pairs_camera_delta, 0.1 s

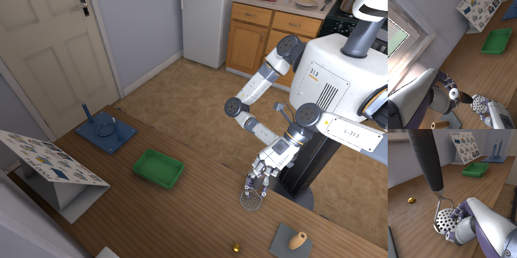R 248 273 894, -13 99 7, -98 -14 13, 20, tips 13 22 124, 15 70 126, 7 44 74, -10 40 66, -21 39 60. L 231 131 720, 0 69 73, 86 -37 35, 23, tips 15 -29 124, 24 -67 125, 6 -66 125, -10 -40 62, -21 -39 57. Base. Camera 854, 0 -69 -73

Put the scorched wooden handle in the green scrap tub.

R: position x=-2 y=-8 z=-3 rotation rx=+0.9 ry=+0.4 rz=-0.1 grip=-6 thumb thumb_x=+1 thumb_y=+8 thumb_z=-1 index index_x=+0 index_y=-5 index_z=-1 middle middle_x=+0 middle_y=+0 middle_z=-1 ring ring_x=+0 ring_y=+0 ring_z=+0 little little_x=-1 little_y=+0 little_z=-1 | L: position x=-1 y=-8 z=-9 rotation rx=+0.1 ry=+0.1 rz=+0.1 grip=-15 thumb thumb_x=+0 thumb_y=-10 thumb_z=-2 index index_x=-1 index_y=+4 index_z=-1 middle middle_x=+0 middle_y=+7 middle_z=-2 ring ring_x=+0 ring_y=+0 ring_z=-2 little little_x=+1 little_y=+0 little_z=-2 | base forward=+0 left=+0 turn_left=+0.0
